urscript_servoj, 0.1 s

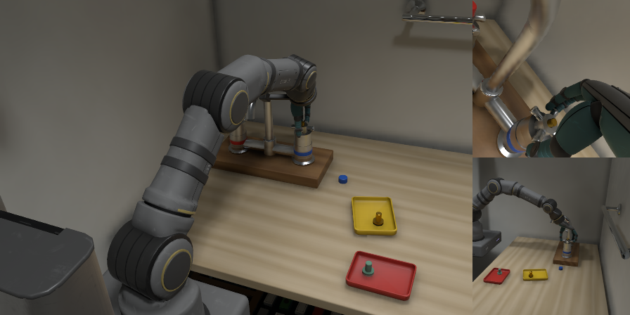R joints 10 41 5 70 13 34 -26, 659 -27 132, 0 1 -100, 98 17 0, 54, tips 12 7 105, 18 69 106, 3 78 106. Torso joints 462. Base. Camera -385 -404 763, 74 40 -54, 43 -90 -8
servoj([0.1769, 0.7187, 0.0922, 1.2172, 0.2259, 0.5959, -0.4474])
rq_move(86)
set_thumb([0.012, 0.007, 0.105])
set_index([0.018, 0.069, 0.106])
set_middle([0.003, 0.078, 0.106])
set_torso([0.462])
set_base([0.000, 0.000, 0.0000])

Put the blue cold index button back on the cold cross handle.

servoj([0.1792, 0.7160, 0.0861, 1.1705, 0.2213, 0.6459, -0.4399])
rq_move(38)
set_thumb([0.012, 0.000, 0.105])
set_index([0.018, 0.079, 0.106])
set_middle([0.003, 0.084, 0.106])
set_base([0.000, 0.000, -0.0001])
